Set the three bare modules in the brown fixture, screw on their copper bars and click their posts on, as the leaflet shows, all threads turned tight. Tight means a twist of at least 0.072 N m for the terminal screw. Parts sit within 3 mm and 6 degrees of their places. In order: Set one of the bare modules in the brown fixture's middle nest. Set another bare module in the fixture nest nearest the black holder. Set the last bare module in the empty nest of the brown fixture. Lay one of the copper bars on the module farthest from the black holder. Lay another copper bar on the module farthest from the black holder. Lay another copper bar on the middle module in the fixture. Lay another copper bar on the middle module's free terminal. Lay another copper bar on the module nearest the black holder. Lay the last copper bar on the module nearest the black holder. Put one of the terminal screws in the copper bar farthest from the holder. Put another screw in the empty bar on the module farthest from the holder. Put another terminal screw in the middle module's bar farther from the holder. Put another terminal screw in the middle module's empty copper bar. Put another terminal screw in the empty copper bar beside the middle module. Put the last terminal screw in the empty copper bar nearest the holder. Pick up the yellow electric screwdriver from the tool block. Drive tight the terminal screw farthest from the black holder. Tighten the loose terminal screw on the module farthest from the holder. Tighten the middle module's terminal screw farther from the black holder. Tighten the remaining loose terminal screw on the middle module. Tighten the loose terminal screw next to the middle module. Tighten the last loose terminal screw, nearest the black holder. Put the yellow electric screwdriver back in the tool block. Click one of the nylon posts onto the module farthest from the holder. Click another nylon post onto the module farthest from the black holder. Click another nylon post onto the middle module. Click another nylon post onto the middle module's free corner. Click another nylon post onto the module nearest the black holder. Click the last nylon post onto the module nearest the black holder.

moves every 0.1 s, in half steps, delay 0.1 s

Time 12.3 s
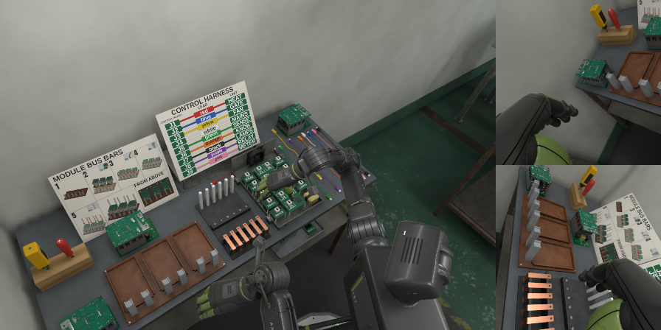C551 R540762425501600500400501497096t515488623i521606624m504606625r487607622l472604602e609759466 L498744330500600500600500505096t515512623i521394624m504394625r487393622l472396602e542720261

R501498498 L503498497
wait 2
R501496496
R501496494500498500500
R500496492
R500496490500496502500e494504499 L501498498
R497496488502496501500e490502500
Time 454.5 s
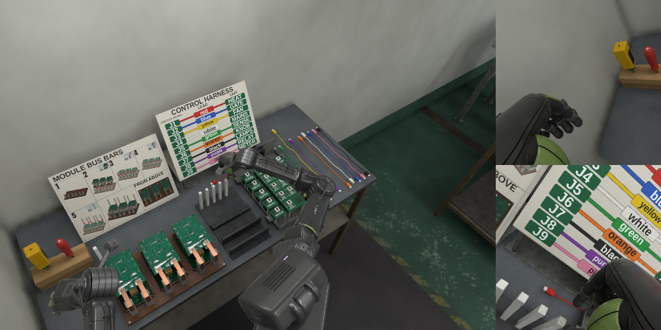C551 R495797477500600500444500583012t515528625i515566625m506543574r490540566l479539560e582765437 L407740329500600500599500487065t515494624i521413625m504413625r487413622l472410609e448715253

hold
R503508497500498500500t501501500
R505520497t500506499i500496499m500500499r500501499l500500499
R505530497500498500500t500502500i500497500m500501500r500501500l500501500
R503534497t500505499i500496499r500500499l500500499
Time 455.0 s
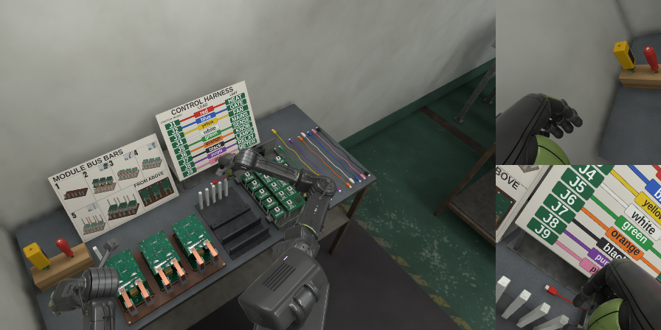C551 R495799477500600500443500582011t515529624i515566625m506543574r490540566l479539560e583765437 L407740329500600500599500487065t515494624i521413625m504413625r487413622l472410609e448715254

R501532498t500499500i500500501m500500501r500500501l501500500
R501524498t500504499i500498499m500499500r500500499
R501512498t500498500i500502500r500500501
Ri499500500
Rt500497501
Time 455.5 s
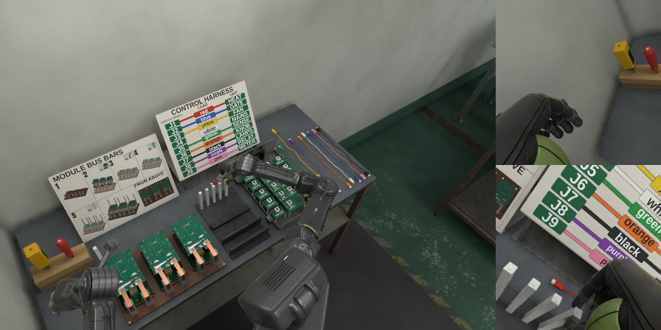C551 R496807477500600500442500582006t515532624i516563624m506543574r490540566l479539559e584766436 L407740329500600500599500487065t515494624i521413625m504413625r487413622l472410609e448715253

Rt500503501i500498501
Ri500496500m500501500
Rt500506500i501495500
Rt500506500i501495500
Rt500506500i501495500
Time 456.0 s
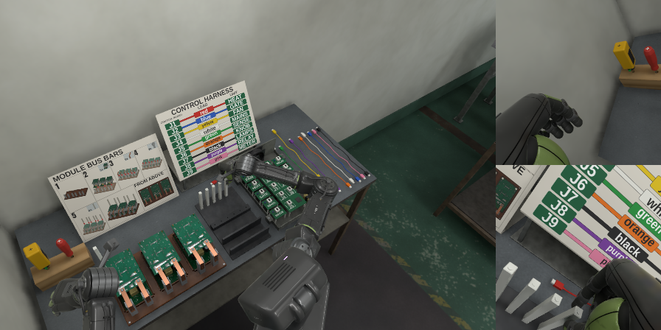C551 R496807477500600500442500582003t515534625i516560625m506544574r490540566l479539559e584766436 L407740329500600500599500487065t515494624i521413625m504413625r487413622l472410609e448715253

Rt500502499i500498499
Rt501506497i501493497m500500499r500500498l500500499
Rt501511495i502489495m500500497r500500497l500500497
Rt501513495i502488495
Ri501489496m500500497r500500497
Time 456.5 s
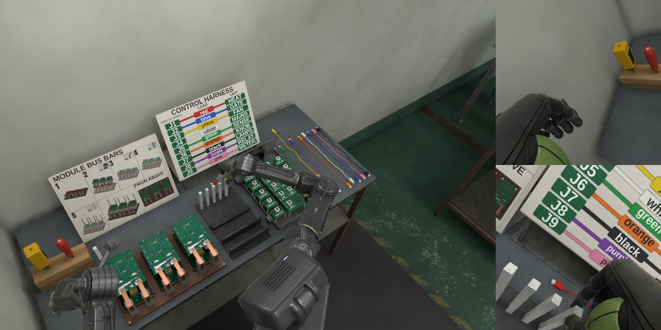C551 R496807477500600500442500582000t515536624i516558625m506544572r490540564l479539558e584766436 L407740329500600500599500487065t515494624i521413625m504413625r487413622l472410609e448715253

Rm500500497r500500497l501501497
Rt502512496m500500497
Ri502489496m500500497r500500497
Rm500500497r500500497l500500498
R501498498
